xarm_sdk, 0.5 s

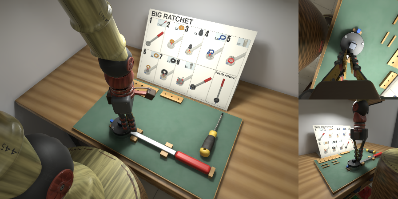R 325 35 66, 0 0 -100, 91 40 0, 7. Camera 18 -244 654, 56 35 -75, 47 -88 -6
arm.set_servo_cartesian([324.9, 35.5, 66.1, -179.8, -0.2, 113.8])
arm.set_gripper_position(48)

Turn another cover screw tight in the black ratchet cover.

arm.set_servo_cartesian([320.3, 34.8, 66.6, -179.9, 0.3, 70.3])
arm.set_gripper_position(145)
